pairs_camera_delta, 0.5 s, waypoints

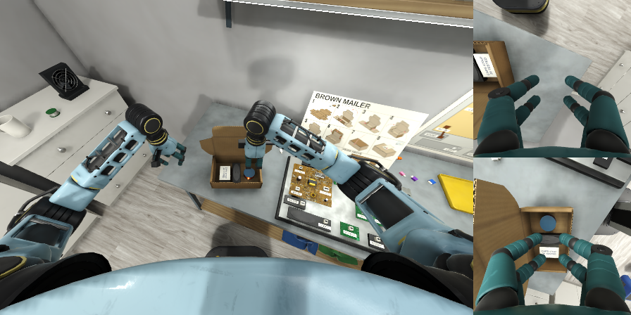R 58 9 591, -1 49 87, 0 87 -49, 23, tips 19 -22 129, 19 18 129, -19 18 128, -19 -18 129. L -246 5 615, 0 48 88, -100 0 0, 37, tips 18 27 131, 19 -27 131, -19 -27 131, -19 27 131. Base. Head 0 56. Camera 668, 0 -56 -83

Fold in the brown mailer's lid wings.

R: position x=-20 y=-58 z=-72 rotation rx=+7.2 ry=+0.1 rz=-0.1 grip=+17 thumb thumb_x=+0 thumb_y=-7 thumb_z=+2 index index_x=+0 index_y=+11 index_z=+3 middle middle_x=+0 middle_y=+11 middle_z=+3 ring ring_x=+0 ring_y=-11 ring_z=+3 | L: position x=+2 y=+5 z=-4 thumb thumb_x=+0 thumb_y=+1 thumb_z=-1 index index_x=+0 index_y=-1 index_z=+0 middle middle_x=+0 middle_y=+0 middle_z=+0 ring ring_x=+0 ring_y=+0 ring_z=+0 | head pan=-0.2 tilt=-0.1
